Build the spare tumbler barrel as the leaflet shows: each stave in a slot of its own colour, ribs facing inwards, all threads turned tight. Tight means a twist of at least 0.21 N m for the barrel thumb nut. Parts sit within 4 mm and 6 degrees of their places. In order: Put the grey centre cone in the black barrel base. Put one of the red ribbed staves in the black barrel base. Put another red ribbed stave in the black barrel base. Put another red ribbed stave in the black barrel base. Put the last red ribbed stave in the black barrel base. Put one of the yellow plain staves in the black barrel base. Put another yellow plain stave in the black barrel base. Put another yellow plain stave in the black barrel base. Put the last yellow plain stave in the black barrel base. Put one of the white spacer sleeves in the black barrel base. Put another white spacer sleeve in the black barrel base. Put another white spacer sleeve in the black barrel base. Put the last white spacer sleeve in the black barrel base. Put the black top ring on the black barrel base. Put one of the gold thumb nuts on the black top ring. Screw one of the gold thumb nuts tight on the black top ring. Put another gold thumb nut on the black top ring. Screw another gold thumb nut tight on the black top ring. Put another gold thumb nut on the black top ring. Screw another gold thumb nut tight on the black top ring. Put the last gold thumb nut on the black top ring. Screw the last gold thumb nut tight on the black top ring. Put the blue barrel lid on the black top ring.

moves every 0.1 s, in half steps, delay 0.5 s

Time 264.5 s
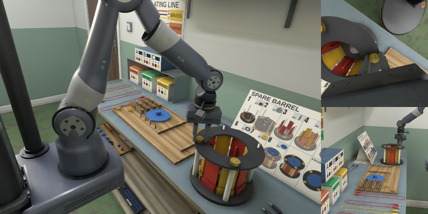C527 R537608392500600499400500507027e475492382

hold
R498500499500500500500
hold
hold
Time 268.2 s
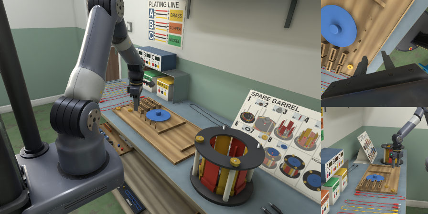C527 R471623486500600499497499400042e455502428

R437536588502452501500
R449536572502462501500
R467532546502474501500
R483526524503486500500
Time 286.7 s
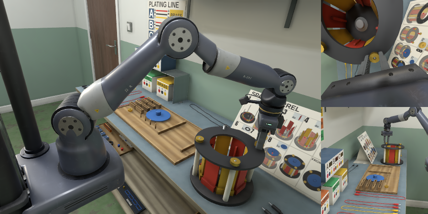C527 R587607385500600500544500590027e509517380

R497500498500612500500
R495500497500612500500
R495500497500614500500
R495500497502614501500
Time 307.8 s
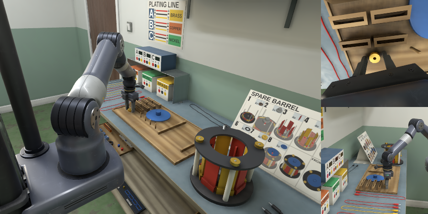C527 R459648524500600500573500432045e450537458

hold
hold
hold
hold
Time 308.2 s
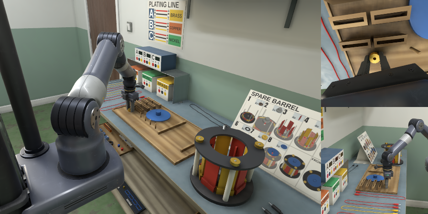C527 R459648524500600499573500432027e450537458

hold
R502498497
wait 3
R500478497
R502456497
R516434482500490500500
R533426464500478500500
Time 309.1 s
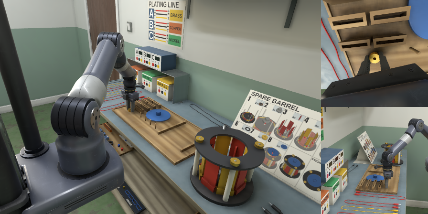C527 R459648524500600499573500432027e450537458

R557432440500464500500
R576446421500452500500
R584458413500446500500
R587462410501446498500
R587464410500446497500
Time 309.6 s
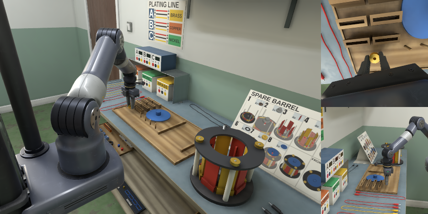C527 R461640522500600500575500434027e451531455

R587466410498444499500
R587466410498444499500
R588466411500444500500
R588466411500444500500
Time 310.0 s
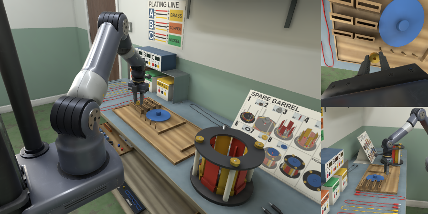C527 R475628507499600500593501462027e458517443

R588466408500444497500
R588464408500444497500
R587464410498444499500
R587466410498444499500
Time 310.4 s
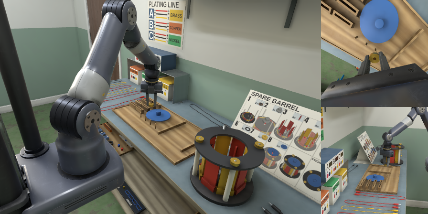C527 R494621488500600500600500503027e466507430

R588466411500444497500
R587466410498444499500
R587466410498444499500
R588464411500444497500
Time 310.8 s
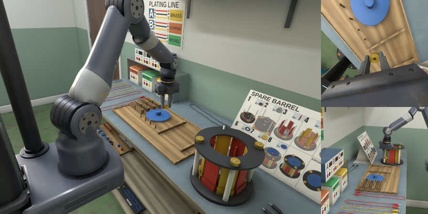C527 R513614469499600501590500543027e472501417

R586466411498444499500
R586472411498446499500
R584480413500446500500
R573492422500452500500
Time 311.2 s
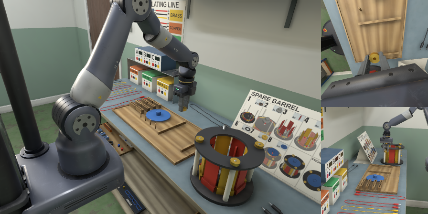C527 R531607449499600500565500576027e478499407

R561502435500460497500
R544508453500470497500
R529506469498480499500
R513502485500490500500
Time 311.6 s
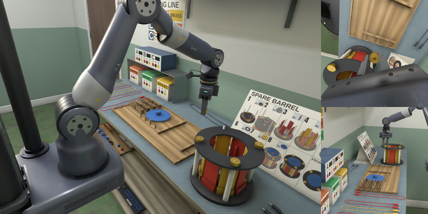C527 R550600430499600500528500596027e484500398

hold
hold
hold
hold
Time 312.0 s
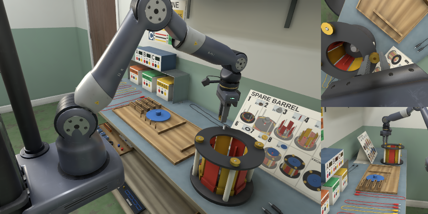C527 R564600416500600500498500600027e492503393

hold
R497500500
hold
R497498500
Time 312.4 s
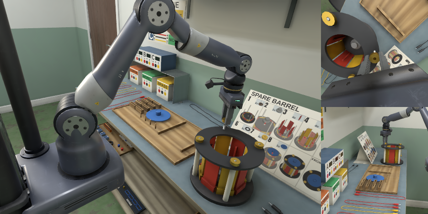C527 R566600414500600500494500600027e493504392

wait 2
R498500499
R498502499
R498506499
R497506498
R497506498
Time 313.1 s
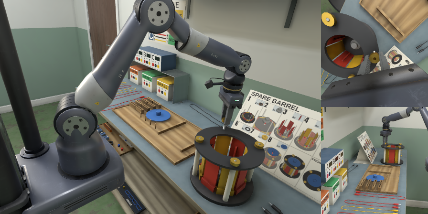C527 R566600415500600500494500600027e493504392

R500506497
R500508497
R498506499
R498506499
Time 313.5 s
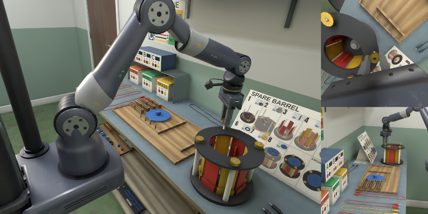C527 R565601415500600500494500600027e493504392

R498508499
R498508499
R498506499
R498506499
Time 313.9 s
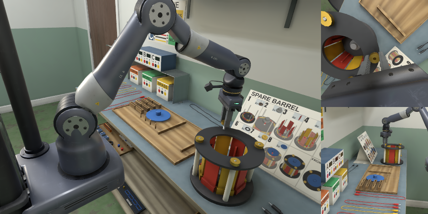C527 R565603414499600500494500600027e494505392

R498508499
R498506499
R498502499
R498500499
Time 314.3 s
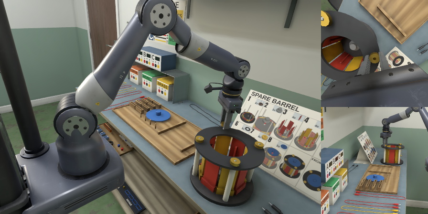C527 R565605414500600500494500600027e495505393

hold
hold
R498500499500548500500
R498500499500596500500
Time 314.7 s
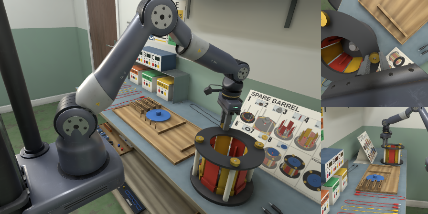C527 R565607414499600500494500600027e495506393

R498500499500614500500
R500500500500616500500
R500500500500616500500
R500500500500616500500
R498500499500616500500
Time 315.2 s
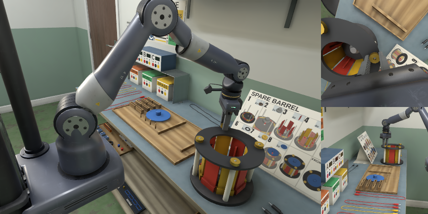C527 R565607414500600500518500598027e495506393

R498500499500618500500
R498500499500616500500
R498500499502616501500
R500500497502616501500
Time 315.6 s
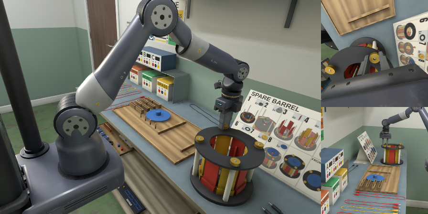C527 R566607415500600500586500550027e495506393

R500500497500616500500
R498500499500614500500
R497500498502616501500
R497500498502616501500
